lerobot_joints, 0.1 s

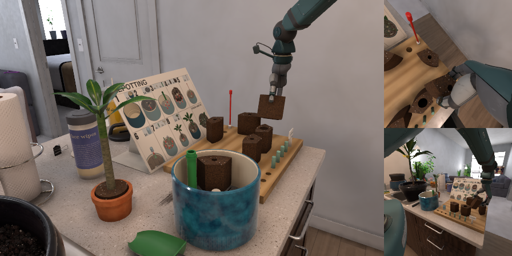R joints -2 40 89 52 59, 601 54 1084, -32 51 -80, 43 -67 -60, 45, tips 15 18 124, 24 77 125, 6 78 125. Torso joints 790. Base. Camera -84 759 1358, 82 -45 -36, -49 -87 -3
{"j1.pos": -1.9, "j2.pos": 39.9, "j3.pos": 88.6, "j4.pos": 51.6, "j5.pos": 59.2, "grip.pos": 47, "thumb_x.pos": 14.7, "thumb_y.pos": 17.6, "thumb_z.pos": 124.1, "index_x.pos": 23.5, "index_y.pos": 77.2, "index_z.pos": 125.1, "middle_x.pos": 6.4, "middle_y.pos": 77.8, "middle_z.pos": 124.7, "t1.pos": 789.5, "forward.pos": 0.0, "left.pos": 0.0, "turn_left.pos": 0.0}

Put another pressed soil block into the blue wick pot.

{"j1.pos": -6.4, "j2.pos": 37.5, "j3.pos": 88.7, "j4.pos": 53.8, "j5.pos": 66.7, "grip.pos": 31, "thumb_x.pos": 15.4, "thumb_y.pos": 28.7, "thumb_z.pos": 122.6, "index_x.pos": 22.8, "index_y.pos": 70.2, "index_z.pos": 124.3, "middle_x.pos": 6.2, "middle_y.pos": 73.1, "middle_z.pos": 123.6, "t1.pos": 789.5, "forward.pos": 0.0, "left.pos": 0.0, "turn_left.pos": 0.0}
